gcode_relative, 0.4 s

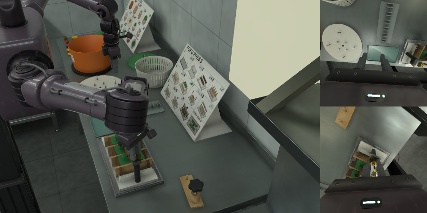R 343 -199 158, 0 0 -100, -84 -54 0, 17. L 409 320 231, 0 0 -100, 0 -100 0, 40. Base. Camera 124 -1076 1008, 28 77 -58, 94 -35 -2

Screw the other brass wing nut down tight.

T1 G91 G1 X-0.4 Y-0.3 Z-0.1 A0.0 B0.0 C-31.8 S9.7
